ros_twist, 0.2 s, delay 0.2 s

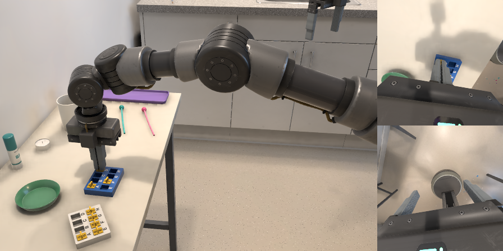R 456 16 258, 0 0 -100, 0 -100 0, 110. L 575 679 33, 0 0 -100, -73 -68 0, 2. Camera -106 934 572, 67 -52 -53, -62 -79 -1

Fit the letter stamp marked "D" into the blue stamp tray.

right_twist: {linear: {x: 0.000, y: 0.000, z: 0.000}, angular: {x: 0.00, y: 0.00, z: 0.00}}
right_gripper: {position: 0.110}
left_twist: {linear: {x: -0.003, y: -0.003, z: -0.005}, angular: {x: 0.00, y: 0.00, z: 0.00}}
left_gripper: {position: 0.000}
